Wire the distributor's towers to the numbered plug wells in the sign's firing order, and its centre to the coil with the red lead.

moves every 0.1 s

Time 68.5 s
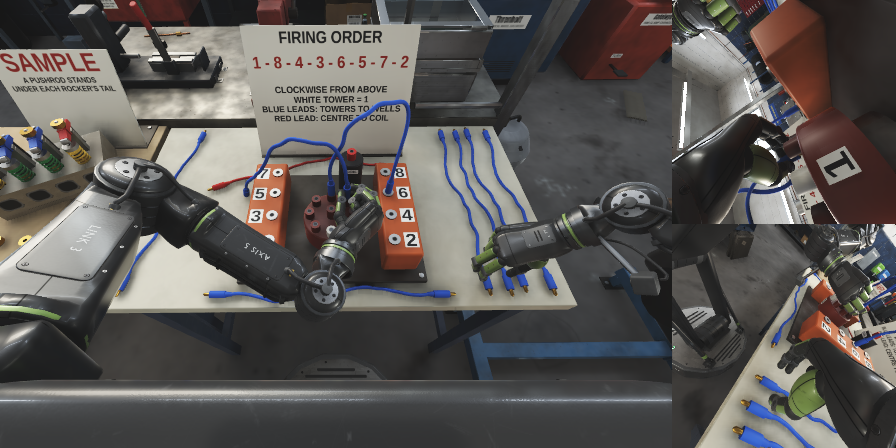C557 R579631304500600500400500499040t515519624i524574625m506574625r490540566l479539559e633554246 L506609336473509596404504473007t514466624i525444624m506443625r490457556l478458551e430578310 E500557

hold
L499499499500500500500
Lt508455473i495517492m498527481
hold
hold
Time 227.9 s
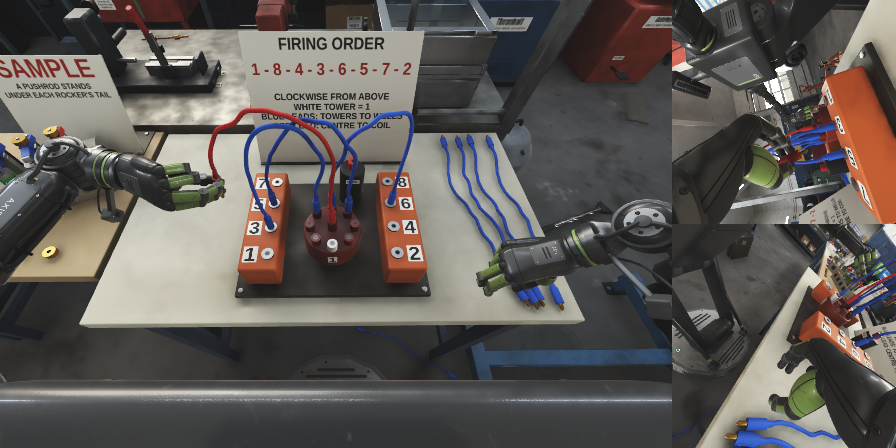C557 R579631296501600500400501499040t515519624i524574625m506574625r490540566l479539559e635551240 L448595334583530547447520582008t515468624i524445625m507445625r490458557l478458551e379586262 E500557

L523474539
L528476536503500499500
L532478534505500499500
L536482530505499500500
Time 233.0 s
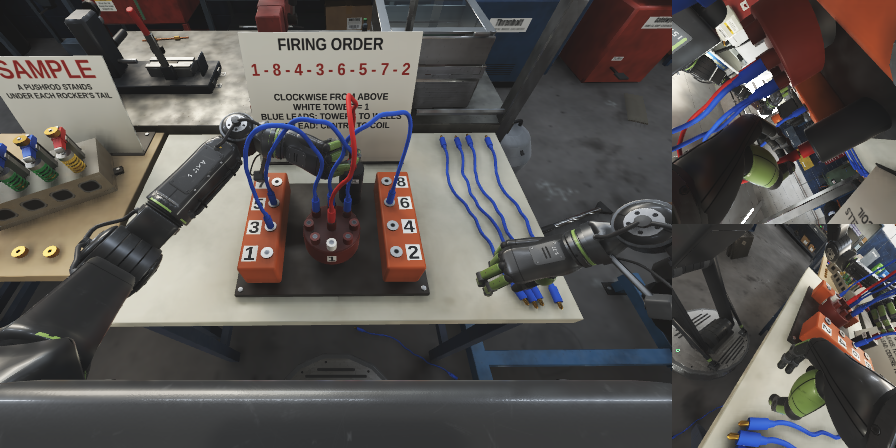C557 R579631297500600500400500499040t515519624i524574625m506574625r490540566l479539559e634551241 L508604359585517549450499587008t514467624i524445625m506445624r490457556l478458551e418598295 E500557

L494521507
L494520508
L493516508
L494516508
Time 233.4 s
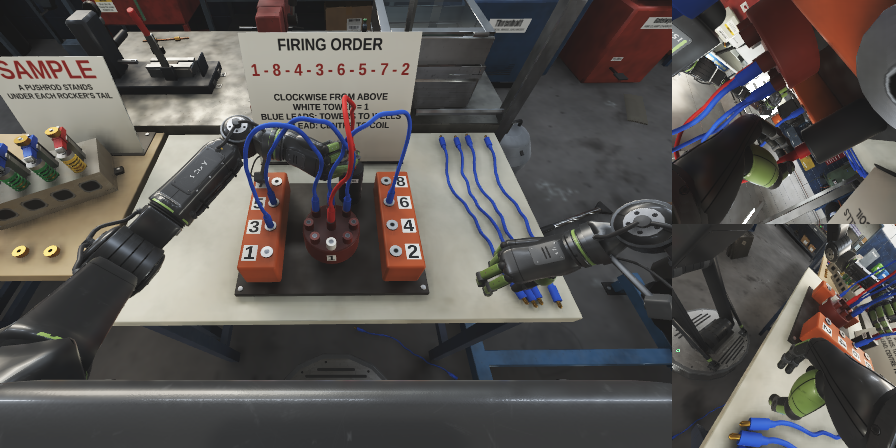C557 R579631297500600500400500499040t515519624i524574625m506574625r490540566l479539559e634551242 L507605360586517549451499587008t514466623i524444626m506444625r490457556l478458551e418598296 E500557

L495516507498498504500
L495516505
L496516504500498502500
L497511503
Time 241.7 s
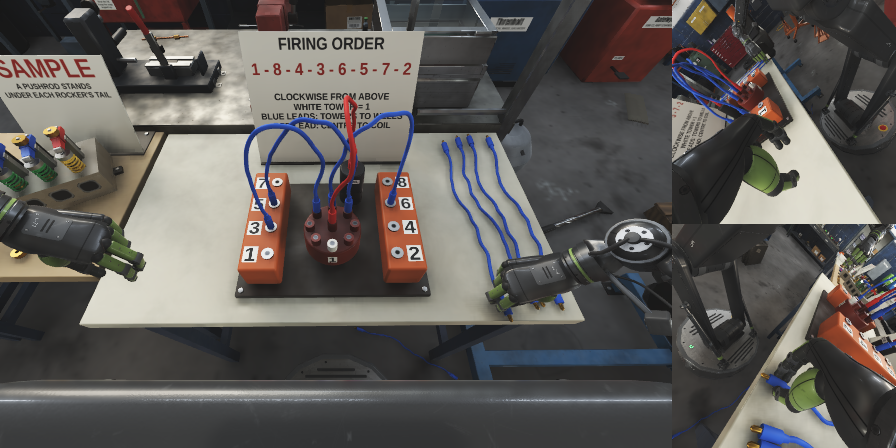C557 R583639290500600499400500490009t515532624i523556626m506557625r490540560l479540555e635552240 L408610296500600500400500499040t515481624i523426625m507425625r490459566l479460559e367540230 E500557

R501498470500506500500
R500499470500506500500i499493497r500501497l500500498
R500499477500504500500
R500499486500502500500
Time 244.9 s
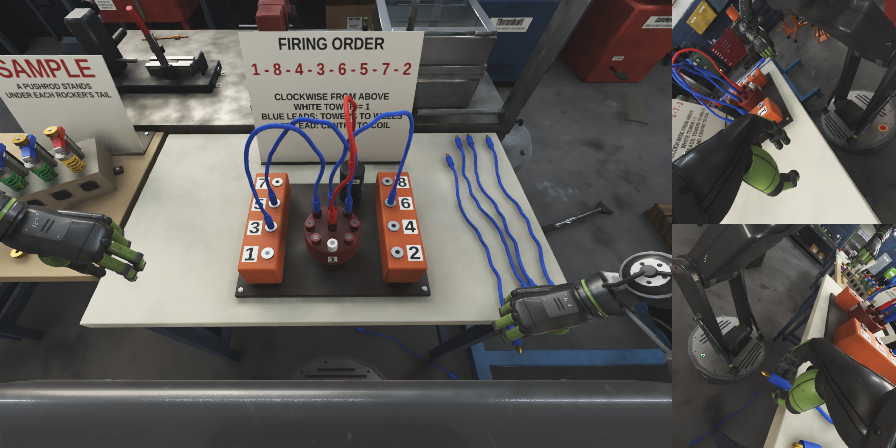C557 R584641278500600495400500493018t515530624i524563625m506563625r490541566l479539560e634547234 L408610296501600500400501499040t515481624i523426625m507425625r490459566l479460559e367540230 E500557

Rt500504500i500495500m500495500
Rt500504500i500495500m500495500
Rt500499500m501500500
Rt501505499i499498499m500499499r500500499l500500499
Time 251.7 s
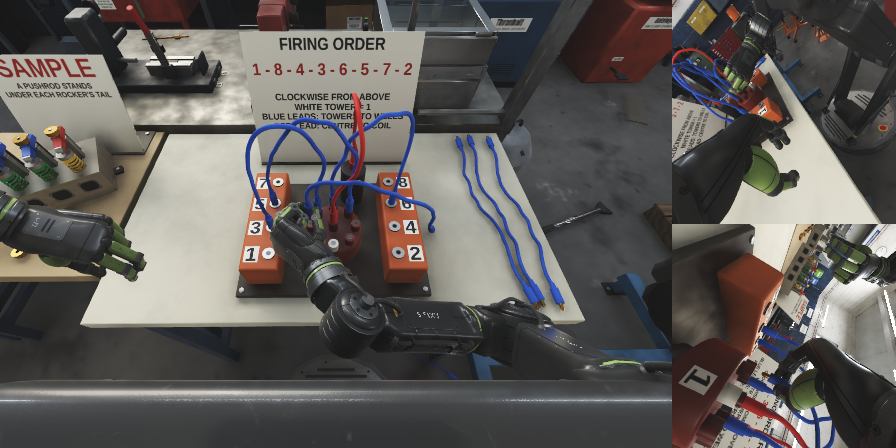C557 R487602321516520597401499516008t514535624i523557625m507558625r490543556l478542551e573619273 L408610296501600500400501499040t515481624i523426625m507425625r490459566l479460559e368540230 E500557

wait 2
R500501500
R500503500500500501500
R500506499
R501507499
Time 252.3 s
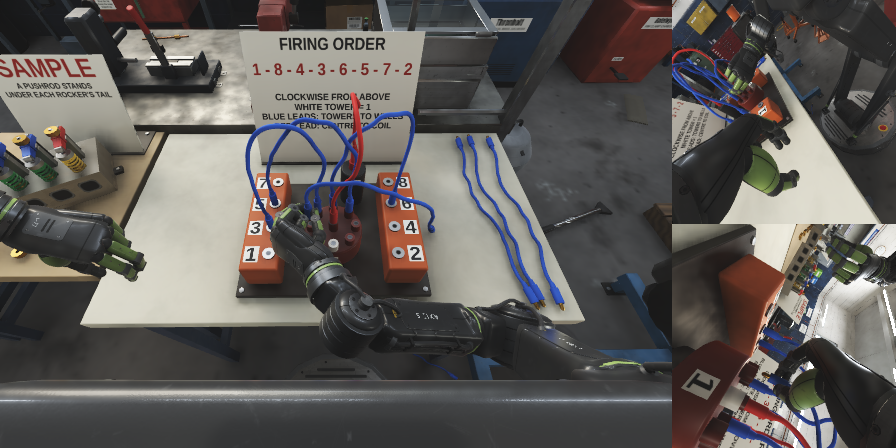C557 R486604321516520597401498516008t514535624i523557625m507558625r490543556l478542551e573619272 L408610296501600500400501499040t515481624i523426625m507425625r490459566l479460559e368540230 E500557

R501507499
R502506499
R503507499
R504508499
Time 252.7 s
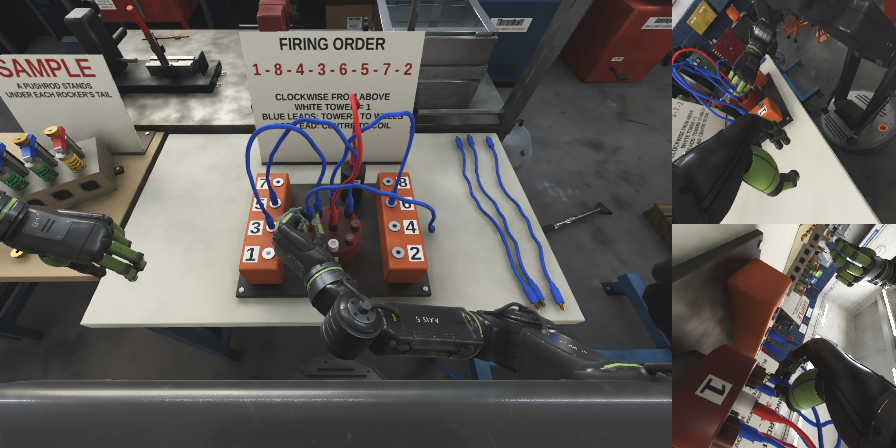C557 R487606321516520597401498516007t514535624i522557625m507558625r490543556l478542551e575620271 L408610296501600500400501499040t515481624i523426625m507425625r490459566l479460559e368540230 E500557

R503507499
R503506499
R503506500
hold
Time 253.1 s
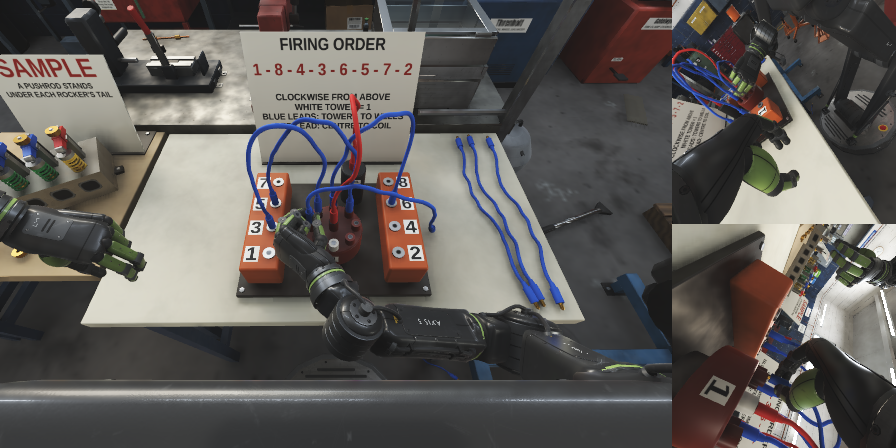C557 R487607321515519597401497516007t513535623i522557625m507558625r490543556l478542551e576620271 L408610296501600500400501499040t515481624i523426625m507425625r490459566l479460559e368540231 E500557

hold
hold
R504509500
R505513500e505499500
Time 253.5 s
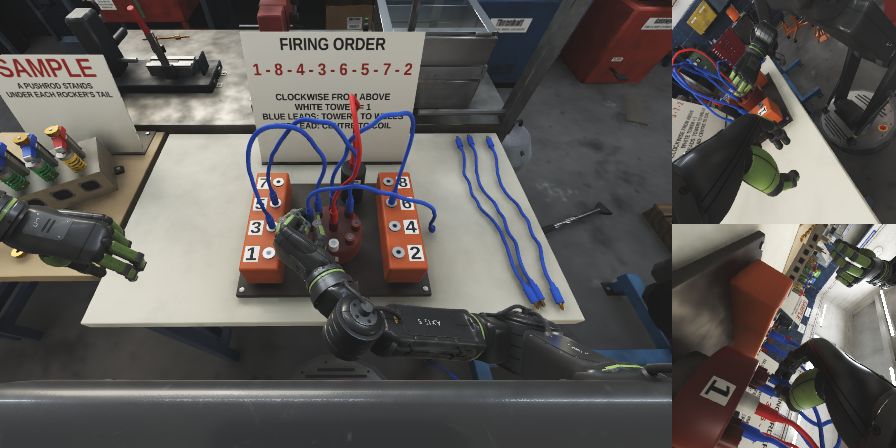C557 R487607321515519597401497516007t513535623i522557625m507558625r490543556l478542551e576620270 L409610296501600500400501499040t515481624i523426625m507425625r490459566l479460559e368540231 E500557

R505513500
R506516501t509544473i497476488m498478487
R507518501
R508520501
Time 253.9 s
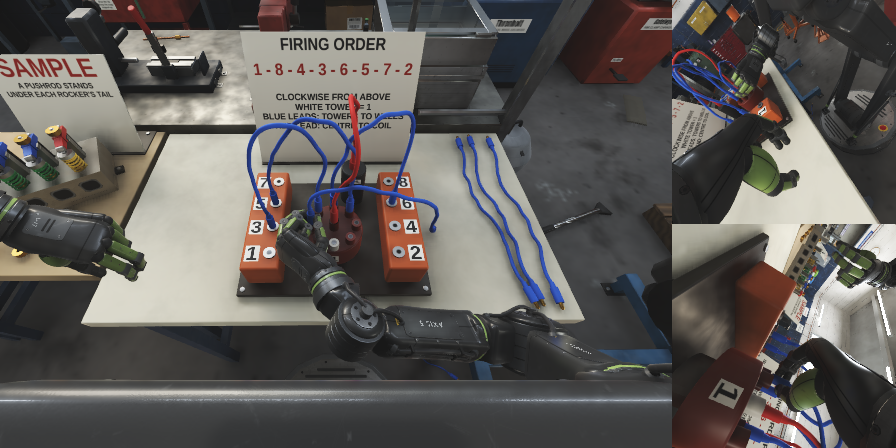C557 R488609321514517597401495515007t512535623i522558625m506558625r490543556l478542551e578620271 L409610296501600500400501499040t515481624i523426625m507425625r490459566l479460559e368540231 E500557

R509520501
hold
R508516501495501497500
R507516501
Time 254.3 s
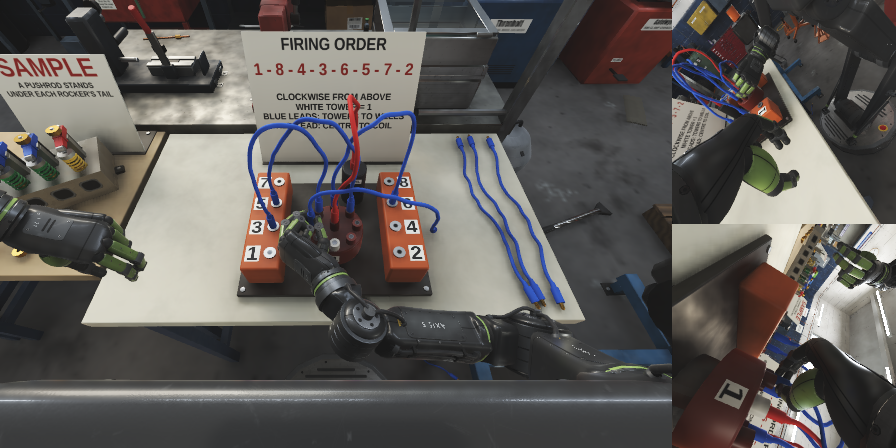C557 R488610321514518597401496515007t512537623i522559626m505560625r490543556l478542551e579619270 L409610296501600500400501499040t515481624i523426625m507425625r490459566l479460559e369540231 E500557

R505516501
R504515501497502498500
R503510501
R503505500497501497500
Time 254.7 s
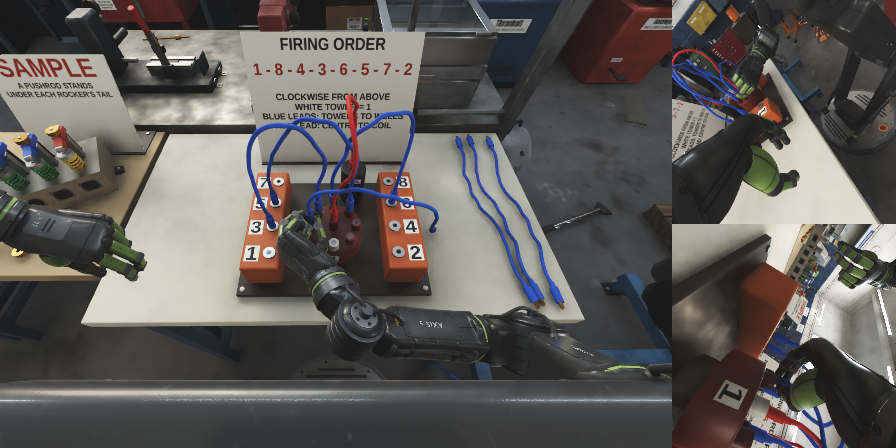C557 R487610321515518597401496516007t512537623i522559626m505560625r490543556l478542551e578620270 L409610296501600500400501499040t515481624i523426625m507425625r490459566l479460559e368540231 E500557

R502499500
R500495500
R500495500
hold
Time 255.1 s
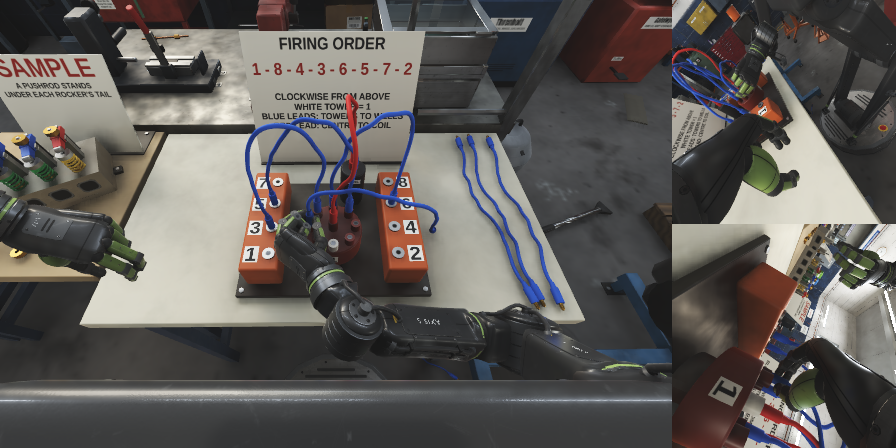C557 R487609321515521597401499516007t515536623i523559626m506559625r490543556l478542551e575620271 L408610296501600500400501499040t515481624i523426625m507425625r490459566l479460559e368540230 E500557

hold
Rt502524490i498486495m499488494
R501498499t499500500i499500500m500499500
Rt500498500i500502500m500502500
R500498499t500496500i500504500m500504500
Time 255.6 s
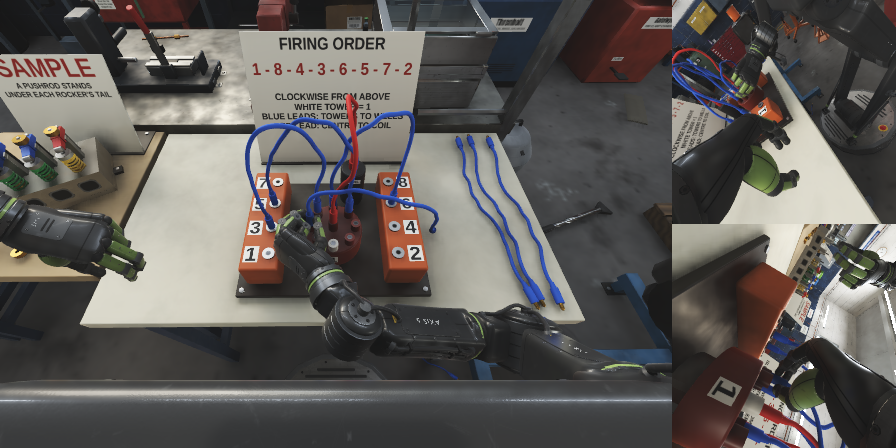C557 R487609321516520597401499516011t515534624i523560626m506560626r490543556l478542551e575620271 L408610296501600500400501499040t515481624i523426625m507425625r490459566l479460559e368540230 E500557

R500498497t500490499i500510499m500510499r500499502l500499501
R500498495500499501500t499480500i500517500m500518500r500497503l501497503
R501498493500495501500t499483500m500514500r500498506l500499504
R501497493501491501500t500491501i501508500l500499503
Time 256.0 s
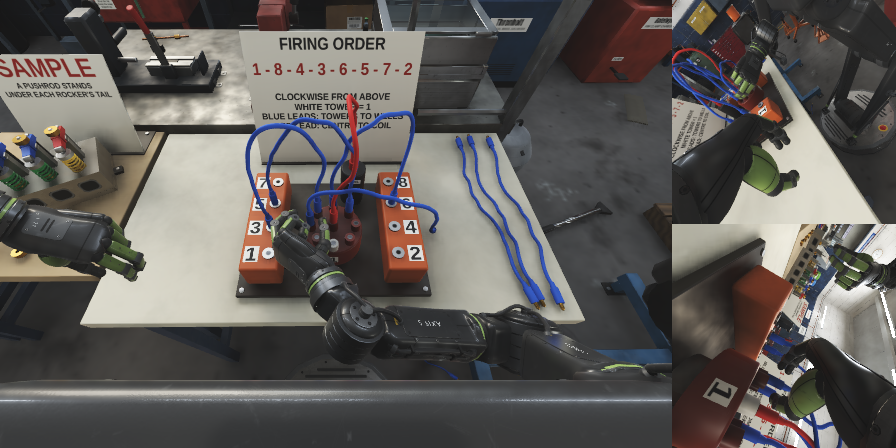C557 R486608319512520597401498513043t515517624i523575626m506576625r490540559l478540553e577620271 L408610296501600500400501499040t515481624i523426625m507425625r490459566l479460559e368540230 E500557

R501496490502487501500r500500503l501499506
R501497487501484501500r500500502
R503498487501483502500t500501500r500500502e532481507
R504498488501482502500r500500502
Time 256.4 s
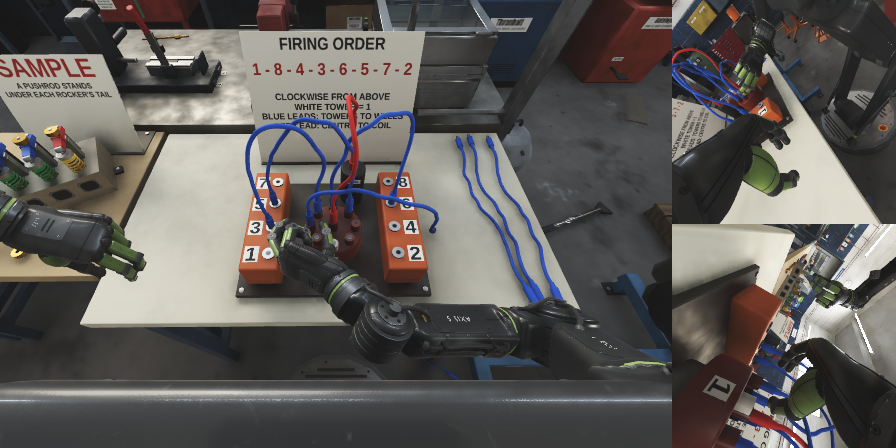C557 R486607314490518598401496491046t515516624i524577625m506577625r490540563l479539559e588614273 L408610296501600500400501499040t515481624i523426625m507425625r490459566l479460559e368540230 E500557

R507498490501482501500r500500502
R511498492501482500500r500500502
R518499494500482500500
R526498496500483500500
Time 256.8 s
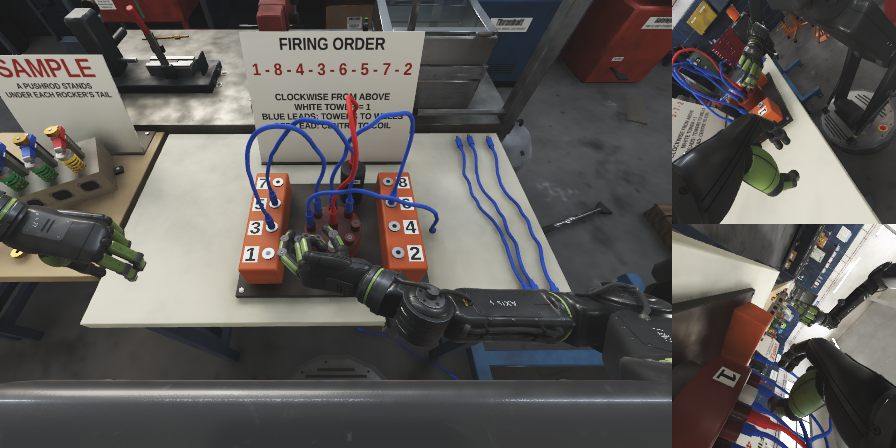C557 R489606310463517592407496464046t515516624i524577625m506577625r490540565l479539559e605601274 L408610296501600500400501499040t515481624i523426625m507425625r490459566l479460559e368540230 E500557

R535497500499484498500
R543498503498484497500
R547499506498486497500
R550500509498488496500
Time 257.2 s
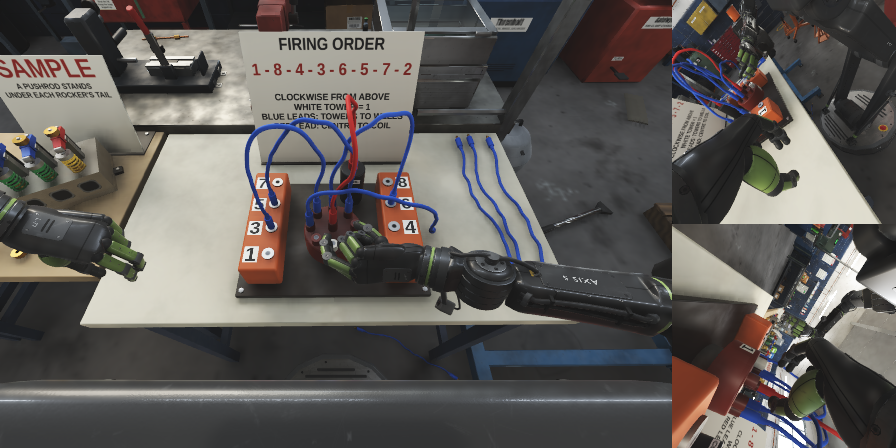C557 R506606311444520580418498443046t515516624i524577625m506577625r490540566l479539559e623580266 L408610296501600500400501499040t515481624i523426625m507425625r490459566l479460559e367540230 E500557

R550501511498490496500
R550502512498491495500
R550503513498491495500
R550504514499491495500
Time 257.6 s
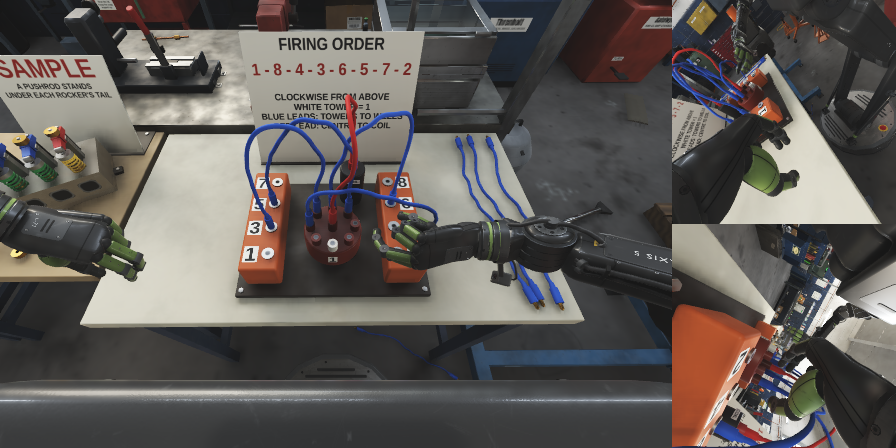C557 R527608316435527571427502432046t515516624i524577625m506577625r490540566l479539559e631565256 L408610296501600500400501499040t515481624i523426625m507425625r490459566l479460559e367540230 E500557

R549506515500490494500
R548507516500490494500
R547509517500489494500
R546511517501488493500
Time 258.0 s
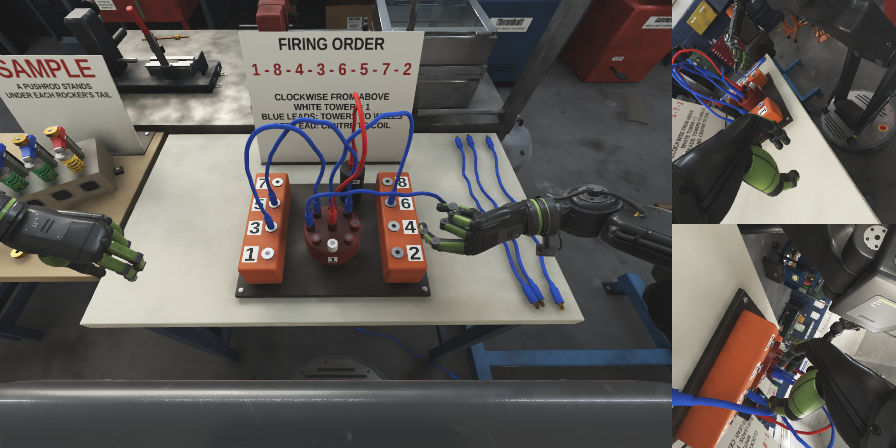C557 R548611322427533560439507421046t515516624i524577625m506577625r490540566l479539559e632562255 L408610296501600500400501499040t515481624i523426625m507425625r490459566l479460559e367540230 E500557

R544512517502488492500
R541514517502487493500
R537515517502486493500
R532517516502486492500
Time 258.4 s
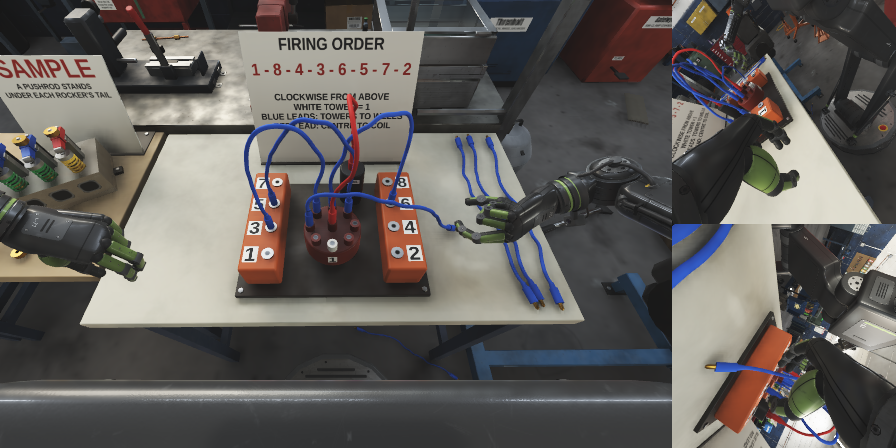C557 R564616328421539547454514412046t515516624i524577625m506577625r490540566l479539559e629565262 L408610296501600500400501499040t515481624i523426625m507425625r490459566l479460559e367540230 E500557

R525517515503486492500
R517517514503487493500
R507517512502491495500
R499516509502494496500
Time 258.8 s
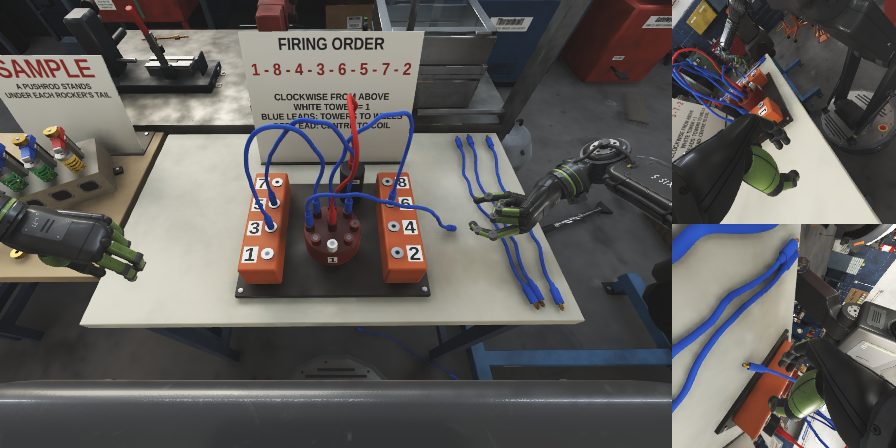C557 R574624335417546532475521406046t515516624i524577625m506577625r490540566l479539559e623569273 L408610296500600500400500499040t515481624i523426625m507425625r490459566l479460559e367540230 E500557

R497510505
hold
R499500499500500500500
hold
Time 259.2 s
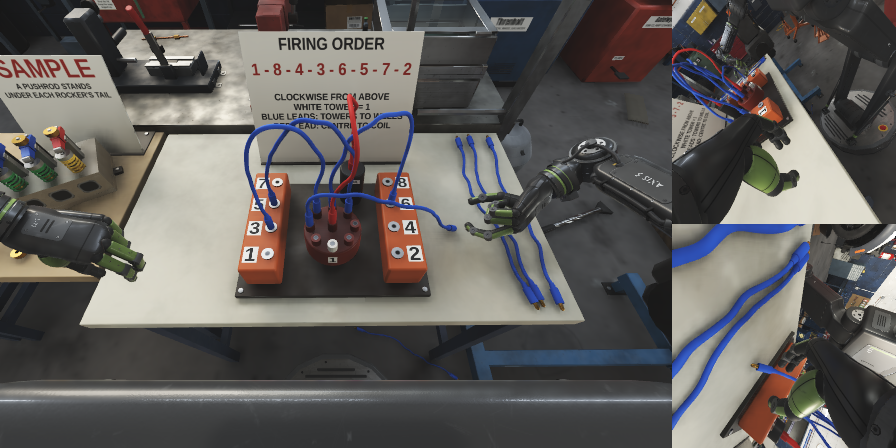C557 R574627336417547531478523405046t515516624i524577625m506577625r490540566l479539559e622570276 L408610295501600500400501499040t515481624i523426625m507425625r490459566l479460559e367540230 E500557

hold
hold
hold
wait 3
R503494498500498497500
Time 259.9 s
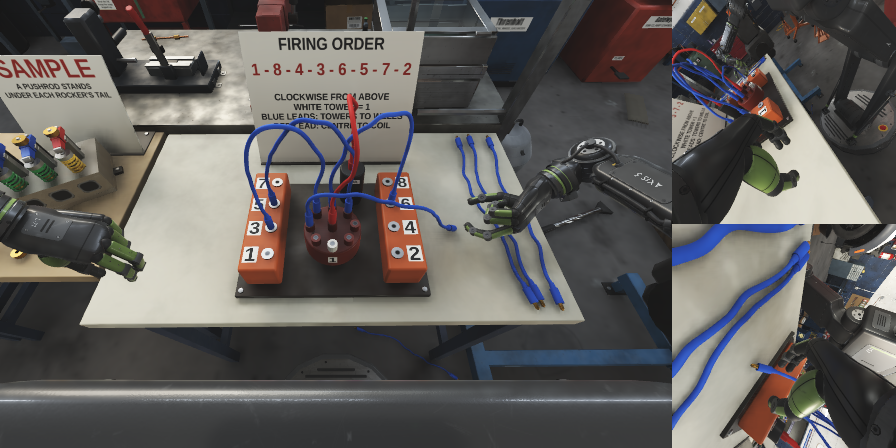C557 R574627336417547531478523405046t515516624i524577625m506577625r490540566l479539559e622570276 L408610296501600500400501499040t515481624i523426625m507425625r490459566l479460559e367540230 E500557

R506489496499496494500
R505489496498494491500
R502492497497492489500
R498496497497491488500
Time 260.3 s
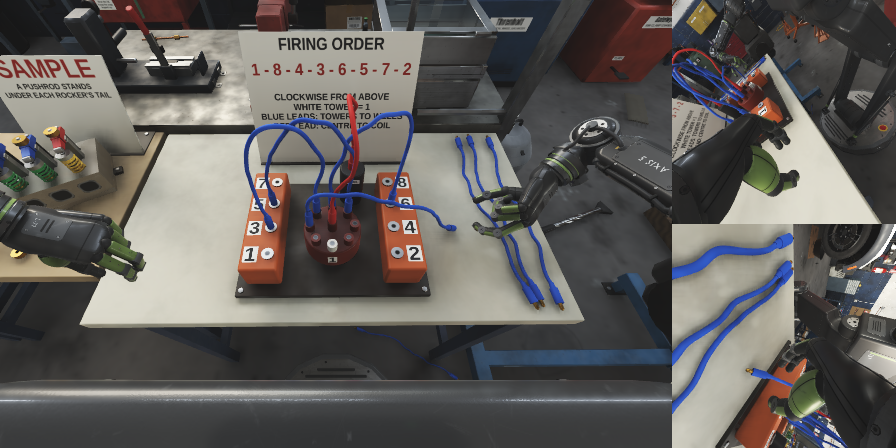C557 R576624335422560520491522403046t515516624i524577625m506577625r490540566l479539559e621567278 L408610296500600500400500499040t515481624i523426625m507425625r490459566l479460559e367540230 E500557

R495500497497491489500
R493504498497491490500e491495515
R492508498498492491500
R491510499498494492500
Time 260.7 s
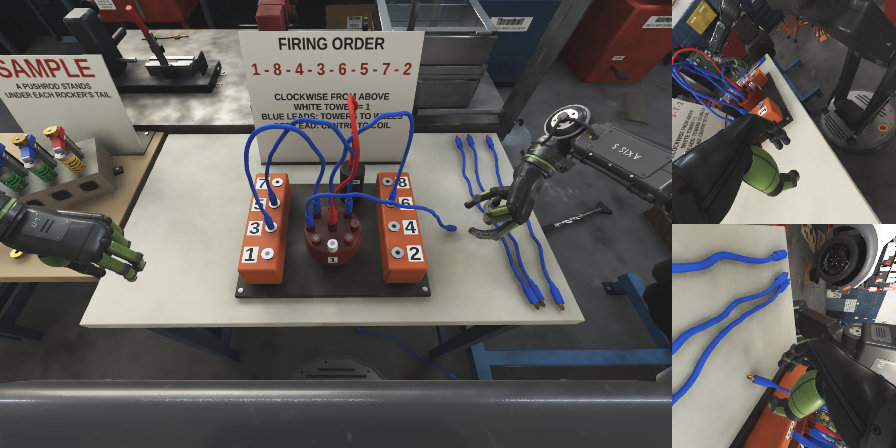C557 R573627333430571509507519402046t515516624i524577625m506577625r490540566l479539559e618565283 L408610295501600500400501499040t515481624i523426625m507425625r490459566l479460559e367540230 E500557

R491511499499495494500
R494507500
R498502499500499499500
hold
